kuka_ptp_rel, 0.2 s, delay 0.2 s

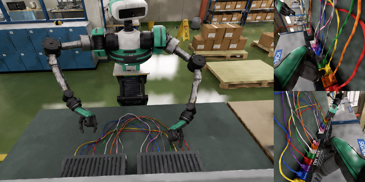R joints 111 60 -140 99 -11 13 42, 538 -237 145, 64 0 -77, 1 100 1, 32, tips 15 14 124, 15 79 125, 6 44 74, -10 40 66, -21 39 60. L joints 53 55 -78 77 -35 17 32, 601 241 68, 81 0 -59, 1 100 1, 11, tips 15 -28 124, 15 -65 125, 7 -43 74, -10 -40 66, -21 -39 59. Torso joints 338. Base. Camera 1079 38 795, -81 0 -59, 2 100 -3

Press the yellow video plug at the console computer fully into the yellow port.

R: GRIP(32.5)
L: PTP_REL {A1 -2.13, A2 -1.82, A3 2.01, A4 -2.72, A5 0.80, A6 0.97, A7 -2.66}
L: GRIP(2.7)
L: SET_thumb({thumb_x 0.0, thumb_y -0.5, thumb_z -1.0})
L: SET_index({index_x 0.0, index_y 0.3, index_z -1.0})
L: SET_ring({ring_x 0.0, ring_y -1.0, ring_z -0.1})
L: SET_little({little_x 0.7, little_y 0.0, little_z -0.1})
